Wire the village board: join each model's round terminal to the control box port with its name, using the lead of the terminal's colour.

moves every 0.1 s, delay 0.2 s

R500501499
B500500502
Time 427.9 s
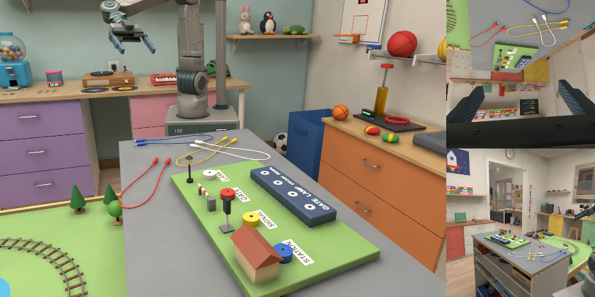C522 R426526538555556438573504568110e460472625

B500500506
R499502498 B499500513
B499500520
B499500527
R500501499 B498500532
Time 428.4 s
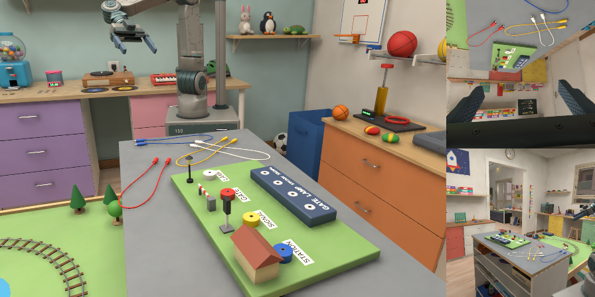C522 R429526537557556440571504570110e461472626

B498500538
B498500543
B497500549
R500502498 B497500554
B497500559
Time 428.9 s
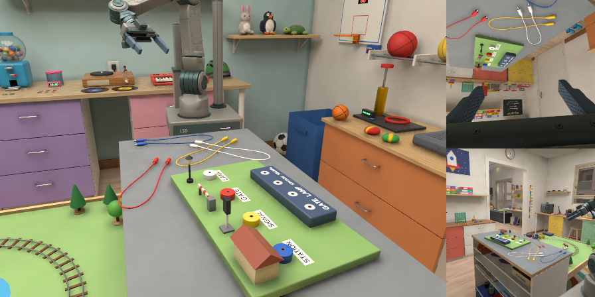C522 R444526534565556449560504580110e462472627

B497500563
B496500567
B496500572
R500501499 B496500576
B496499580
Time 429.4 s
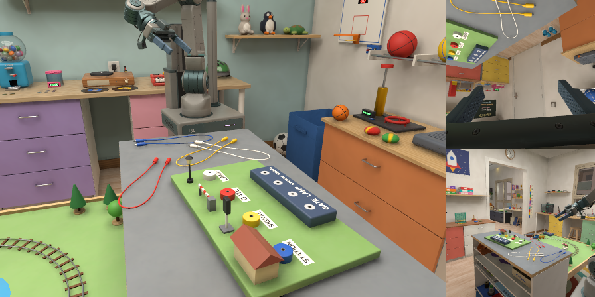C522 R469526535575556465539504592110e464472629

B496499584
B497499587
B497499589
B496499589
B495499589
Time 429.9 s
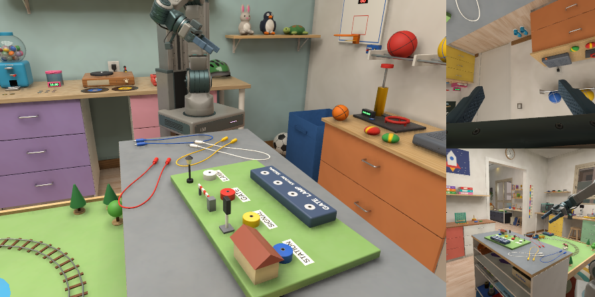C522 R500526544582557489510504599110e466472632

B494499588
B494500588
R507498509 B495500587
B496500586
B496500585
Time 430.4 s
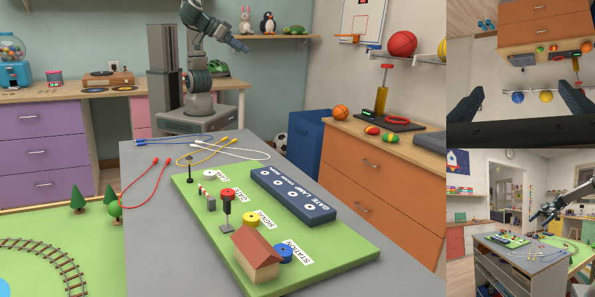C522 R527526563581556516478504597110e466472638

B495500582
B495500580
B496500577
B497500575
B497499573
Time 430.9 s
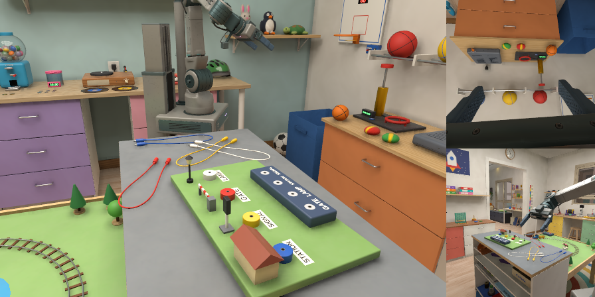C522 R546526588572557539450504587110e465472641

B496499567
B496499561
R500502496 B497499556
B497499550
B498499546
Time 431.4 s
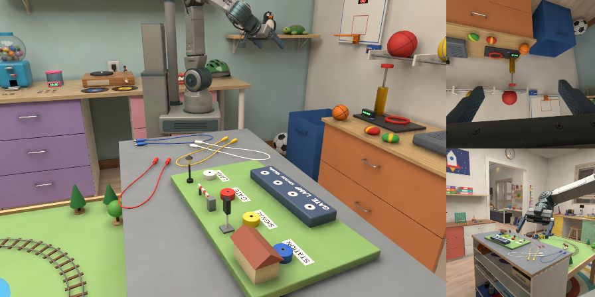C522 R555526611561556556431504572110e466472643

B498499540
B498499534
R500501497 B498499528
B499499522
B500499516
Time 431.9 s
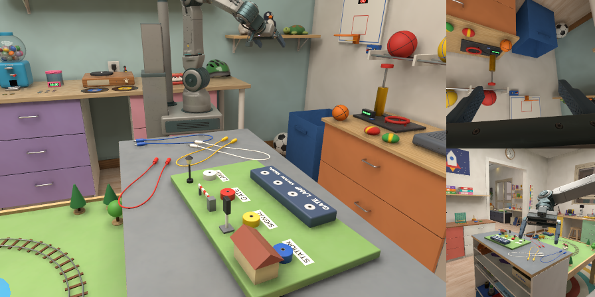C522 R557526626553556564421504561110e465472644

R500501498 B500499510
hold
B503499498
B508499492
B513499487
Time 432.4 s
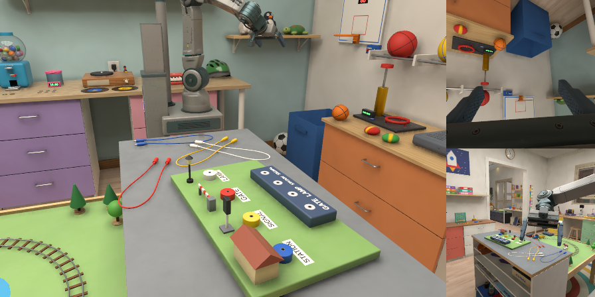C522 R557526628551556565419504559110e466472645

B518499484
B523499480
R501501498 B527499476
B532498473
B536498468
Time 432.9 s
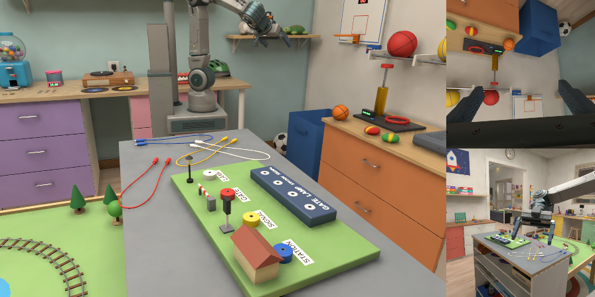C522 R566526622556556561425504565110e476472646

B541498464
B545498461
B549498456
B552498450
R499498510 B556497446
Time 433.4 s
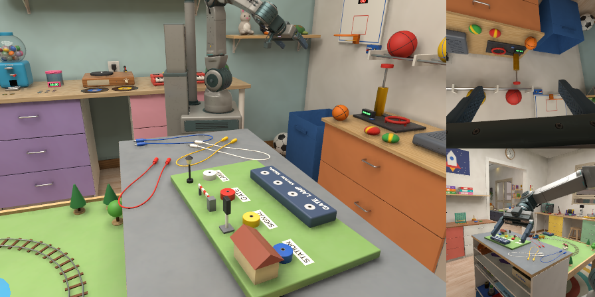C522 R583527605565556552436503577110e497472647

B559497442
B562497439
B565497437
B567496433
B569496429
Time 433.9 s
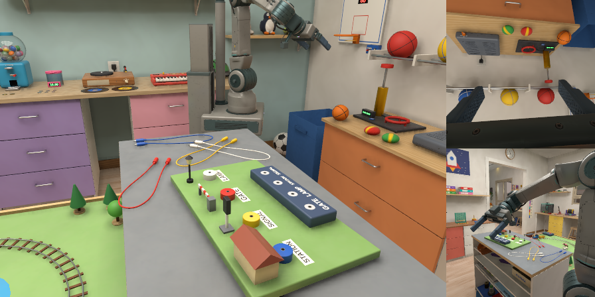C522 R603526585575556535455504589110e527472643

B571495428
R500500499 B573495427
B574495425
B575495424
B575495423
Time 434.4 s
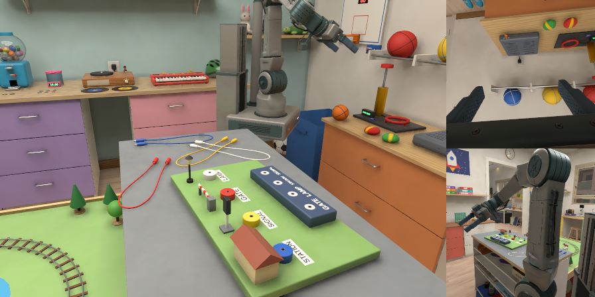C522 R619526550581556514481504598110e562472627

B576494423
B576494423
B575494424
B574495426
B573495427
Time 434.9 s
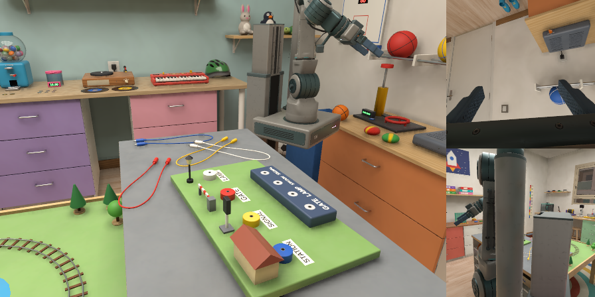C522 R625526511582556489510504599110e593472601

B571495428
B570495429
B568495432
B565495435
B562496438
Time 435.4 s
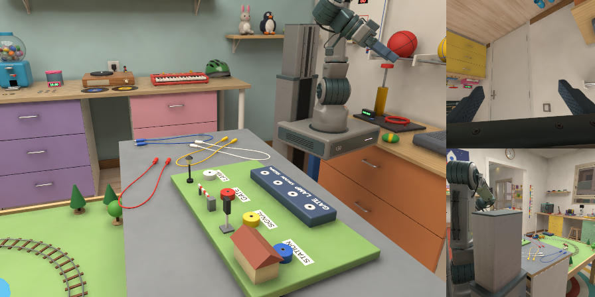C522 R620526474576556467537504593110e614472570

B560496443
B557496446
B553497449
B549497454
B545498458
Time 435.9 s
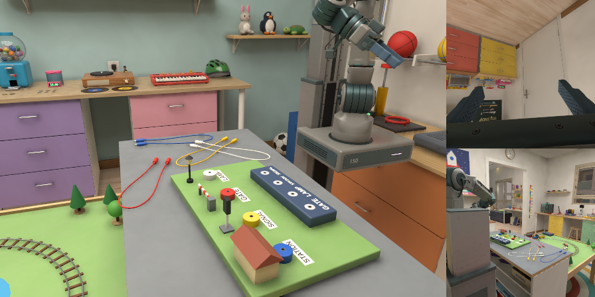C522 R608526446566556451557504582110e624472540

R500500500 B541498462
B537499467
B533499471
B528499476
B523499481
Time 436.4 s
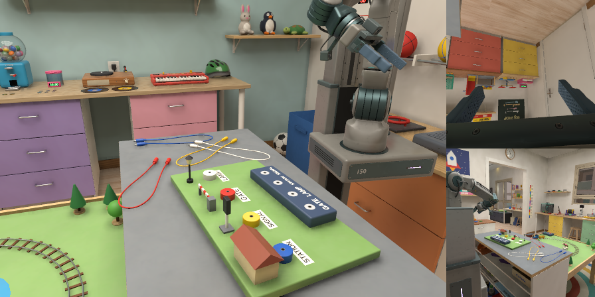C522 R597526428558556441569504572110e627472519

B518500486
R501500500 B513500490
B508500493
hold
hold
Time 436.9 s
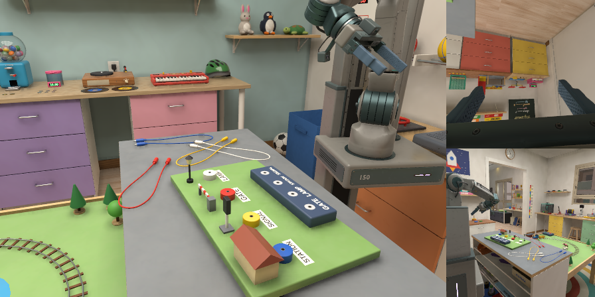C522 R593527421555556438573504568110e628472510

hold
hold
hold
R493502502498500502500 B500500500
R485506504496500505500
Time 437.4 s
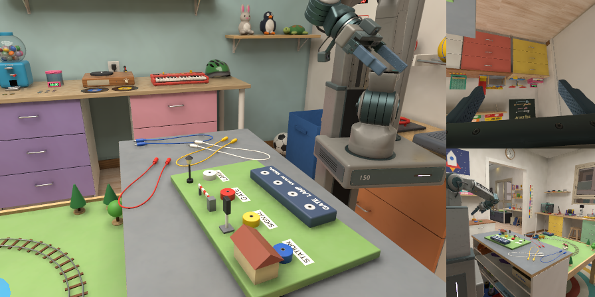C522 R592526421554556438573504568110e628472510

R473511507492500512500
R464514510488500519500
R459515511486500525500
R458515511487500529500
R458514510489500533500
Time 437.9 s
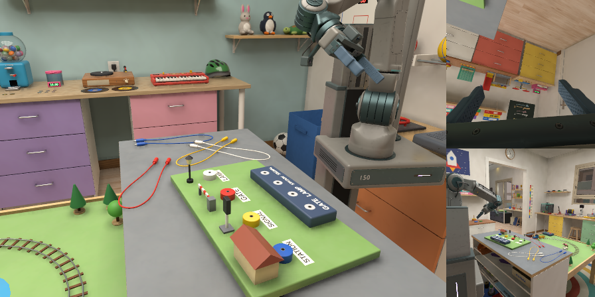C522 R578532425540557428568534565110e627472509

R460513510491499534494
R461513511494499535500
R462513511497499535491
R464511510500499535500
R464511510504499535491
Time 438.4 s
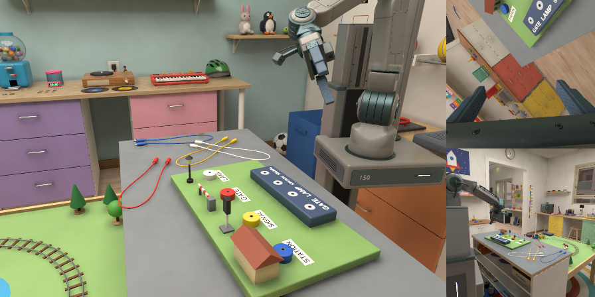C522 R556540430504560420531575558096e628472512

R465511510507498535500
R466511511510498534489
R467511511514498533500
R467511512517498532489
R467510512519498530500
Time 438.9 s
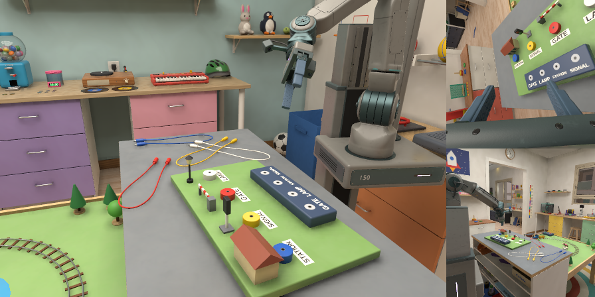C522 R538545436469562428480570569076e628472513

R468510512522497528488
R469511512525497525500
R470511512525497522490
R478507509519498515500
R487504506512499508500
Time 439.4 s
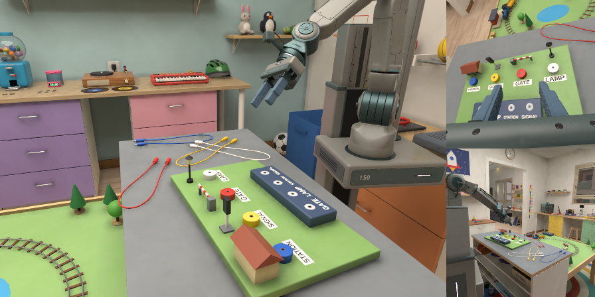C522 R521551443441564452451519585043e625472507

R492503504509500505500
R493504504508500504500
R492504504508500504500
R492503504508499504500
R491503504509499505500
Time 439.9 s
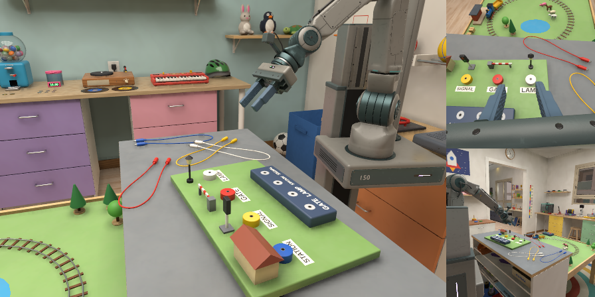C522 R515553445434565462449498586043e622472503

R491503505510499505491
R489504505512499505500
R487505507515499505500
R485505507516499505500
R484504508518499505494
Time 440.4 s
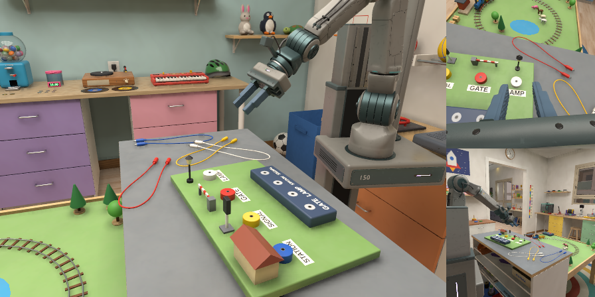C522 R510555447430566473447476582034e620473498

R479507510524497505500e485505479
R473509513531496503500e479508473
R470511516535496500500
R472512514535495497500
R472513515534494494500
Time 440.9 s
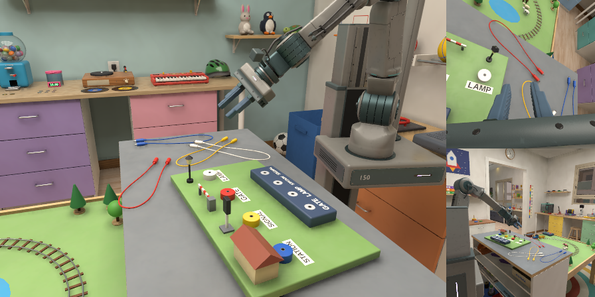C522 R498559453426567501445439557028e611476485

R471513515533494491497
R471514514532495487500
R471515514531495484500
R470516515528494481500
R470517516526493479500
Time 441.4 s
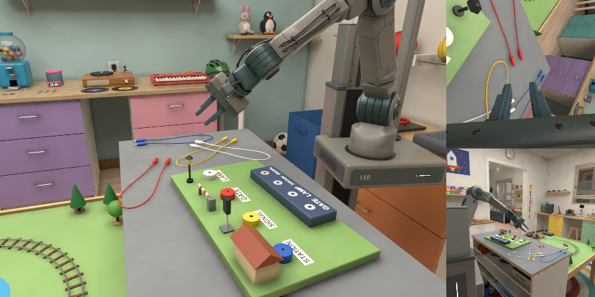C522 R482567461438569536428431509025e592487470

R469519516523493476500
R469522515521493475500
R469525515518493474500
R471528515514493475500
R476529513510494479500
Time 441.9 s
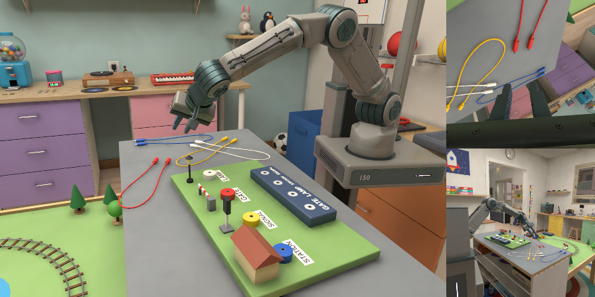C522 R466578469463571560407472476025e566510465

R484527511507496484500
R491520506504498490500
R496514503501499495500
R499506501500499499500
hold
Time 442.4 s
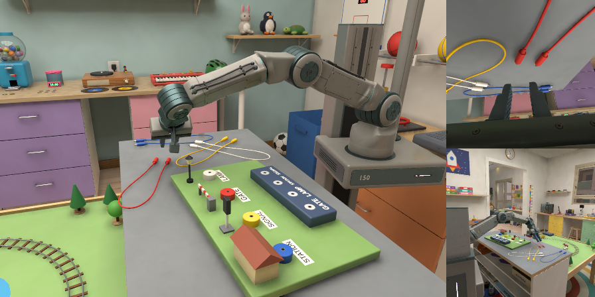C522 R458591474479572566405500469025e551531466

hold
R500500500
hold
R500502500
R499507500
R498513500
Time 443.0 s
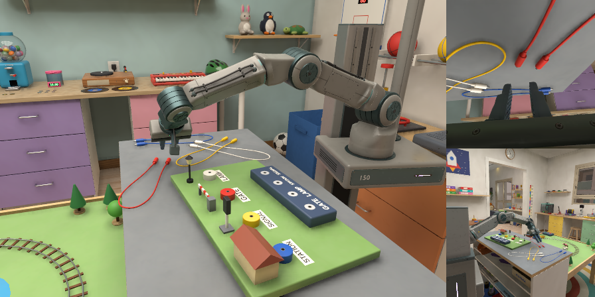C522 R458591474478572566405500468025e551530466

R497519500500499500500
R498520500
R499518501
R499514500
R500509500
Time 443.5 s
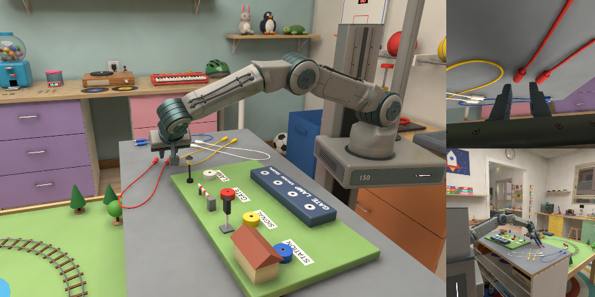C522 R457600474477572566405500467025e550535466

R500504500
hold
R500501500500500500475
hold
hold
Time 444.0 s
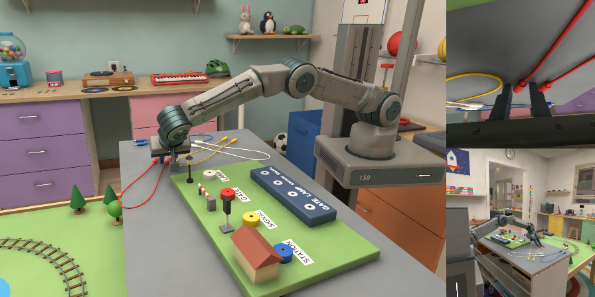C522 R457603474477572566405500468020e549536465

hold
hold
hold
R500492500
R500482500
R501465500499500503500
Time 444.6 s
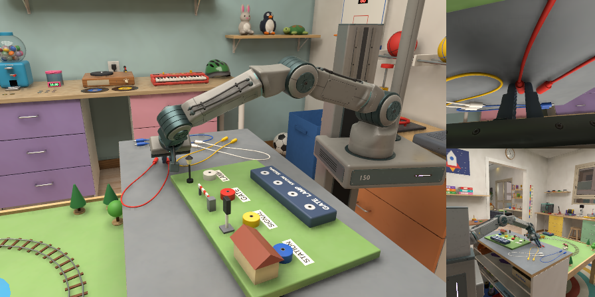C522 R457602474477572566405500467011e549536465

R501451500498501505500
R502441499497502508500
R502437499496503511500
R504435498495503513500
R505435498493503514500e520462511
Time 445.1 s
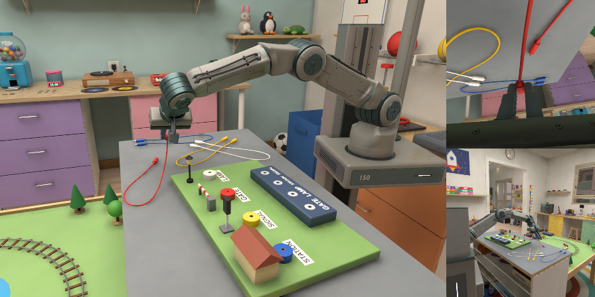C522 R457576474471572563405488470011e556521467

R506437497492504514500e522465512
R507437497490504515500
R510438495489504515500
R513438494488504515500
R516440492486504515500
